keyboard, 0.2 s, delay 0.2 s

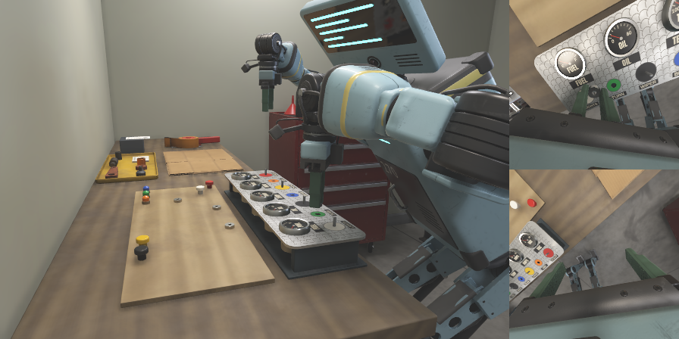R 46 75 1239, 0 100 0, 18 0 98, 110. L 123 222 664, -1 100 0, 36 0 93, 21. Base. Camera 1152, 0 24 97, 100 0 0

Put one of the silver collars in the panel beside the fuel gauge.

L> d4 f2 s4 x21
